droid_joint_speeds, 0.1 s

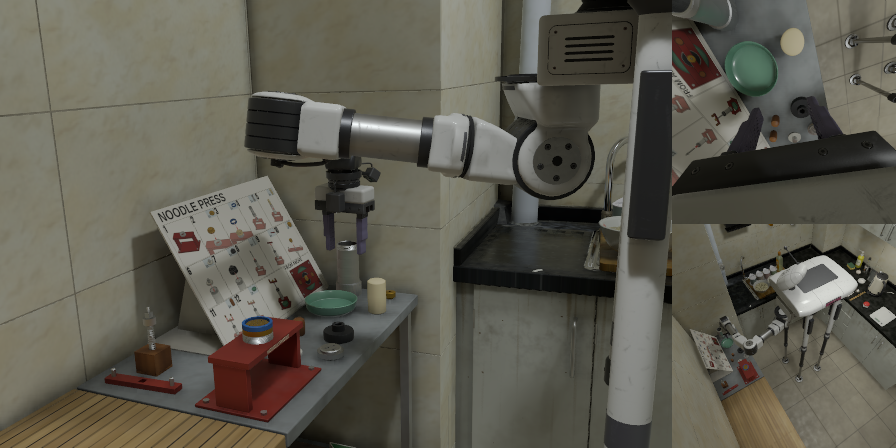R joints -24 98 95 111 84 82 11, 641 -241 161, 1 0 -100, -99 13 -1, 61. Torso joints 660. Base. Camera 135 914 501, 40 -89 -23, -91 -41 -4

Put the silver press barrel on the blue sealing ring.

[0.00, 0.00, 0.00, 0.00, 0.00, 0.00, 0.00, 0.45, 0.000, 0.001, -0.014, -0.02]
